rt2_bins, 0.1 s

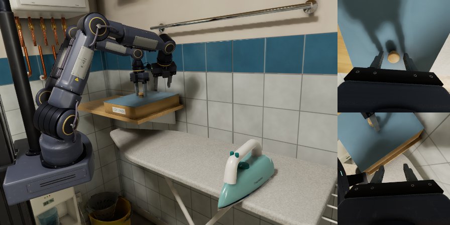R 556 -11 1161, 9 49 -87, 98 -18 0, 54. L 521 198 1094, 0 0 -100, 33 -94 0, 56. Base. Camera 43 -1079 1354, 43 86 -27, 88 -47 -8

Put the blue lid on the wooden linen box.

0 128 128 128 128 128 128 129 125 127 141 128 128 128 125 128 128 128
